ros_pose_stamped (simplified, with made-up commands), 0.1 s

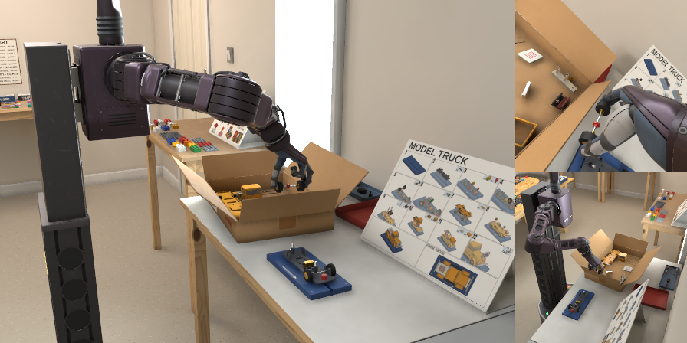R 428 -227 174, -9 5 -99, 100 -2 -9, 75, tips 13 -3 104, 20 85 105, 5 84 105, -8 34 54, -18 33 49. Base. Camera -168 -1348 575, 40 87 -28, 91 -42 -1
pose: {position: {x: 0.4285, y: -0.2273, z: 0.1742}, orientation: {x: -0.715, y: -0.697, z: 0.013, w: 0.049}}
gripper: {position: 0.0749}
thumb: {thumb_x: 0.0126, thumb_y: -0.0029, thumb_z: 0.1043}
index: {index_x: 0.0199, index_y: 0.0853, index_z: 0.1050}
middle: {middle_x: 0.0051, middle_y: 0.0839, middle_z: 0.1051}
ring: {ring_x: -0.0082, ring_y: 0.0338, ring_z: 0.0538}
little: {little_x: -0.0175, little_y: 0.0334, little_z: 0.0486}
base: {forward: 0.0000, left: 0.0000, turn_left: 0.000}

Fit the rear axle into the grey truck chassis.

pose: {position: {x: 0.4121, y: -0.2748, z: 0.1475}, orientation: {x: -0.712, y: -0.700, z: 0.026, w: 0.047}}
gripper: {position: 0.0718}
thumb: {thumb_x: 0.0127, thumb_y: -0.0012, thumb_z: 0.1046}
index: {index_x: 0.0206, index_y: 0.0855, index_z: 0.1058}
middle: {middle_x: 0.0052, middle_y: 0.0827, middle_z: 0.1052}
ring: {ring_x: -0.0082, ring_y: 0.0338, ring_z: 0.0536}
little: {little_x: -0.0181, little_y: 0.0327, little_z: 0.0492}
